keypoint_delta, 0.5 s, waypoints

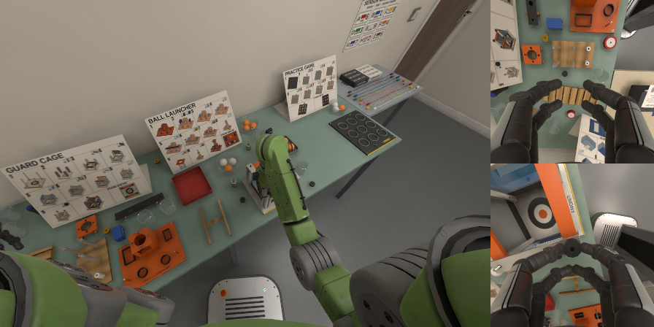R 78 667 351, 1 100 0, 25 0 -97, 20, tips 19 -18 146, 18 19 147, -18 6 143, -18 -6 143. L -627 555 87, 1 100 0, 52 0 -86, 30, tips 18 23 146, 18 -23 147, -18 -23 147, -18 23 146. Base. Camera 839, 0 81 58, 100 0 0

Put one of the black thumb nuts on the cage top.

R508500520527501476468501522t500512495i500482493m500494498r500506497 L500500500503500497498500504t500500500i500500500m500501500r500500500 B500500500
